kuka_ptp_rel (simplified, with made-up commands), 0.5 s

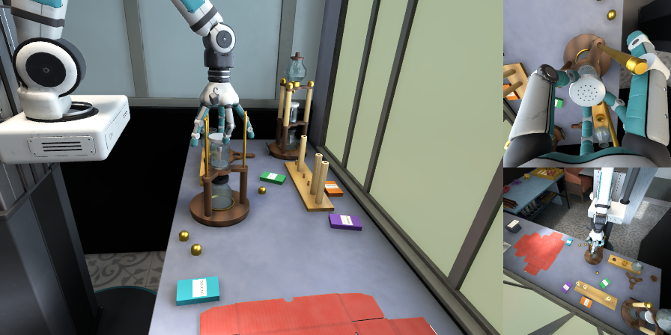R joints -9 7 132 -6 42 -99, 427 44 252, -1 -7 -100, -39 92 -6, 55, tips 0 -34 146, 89 -29 145, 21 29 146, -21 29 146, -89 -29 145. Torso joints 732. Base. Camera 349 -737 531, 20 88 -43, 98 -20 4

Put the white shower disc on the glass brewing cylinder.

PTP_REL {A1 -0.08, A2 1.60, A3 0.21, A4 -0.21, A5 -1.80, A6 0.36}
GRIP(39.9)
SET_middle({middle_x -1.1, middle_y 0.7, middle_z 0.5})
